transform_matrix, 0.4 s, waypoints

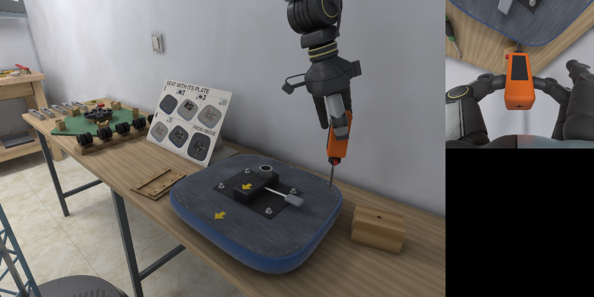R 873 -255 1046, 27 -19 -94, 55 83 -1, 35, tips 0 -32 158, 30 95 176, 0 26 160, -30 102 173. Base. Camera 424 -736 1288, 28 86 -43, 95 -31 -2
matrix: -0.787 0.555 0.269 0.873 0.522 0.832 -0.189 -0.255 -0.328 -0.008 -0.945 1.046; gripper: 0.035; thumb: 0.000 -0.032 0.158; index: 0.030 0.095 0.176; middle: 0.000 0.026 0.160; ring: -0.030 0.102 0.173
base: 0.000 0.000 0.000

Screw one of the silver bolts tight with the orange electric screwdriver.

matrix: -0.842 0.462 0.279 0.825 0.431 0.887 -0.167 -0.193 -0.325 -0.020 -0.946 1.042; gripper: 0.020; thumb: 0.000 -0.013 0.148; middle: 0.000 -0.005 0.143; ring: -0.030 0.099 0.175
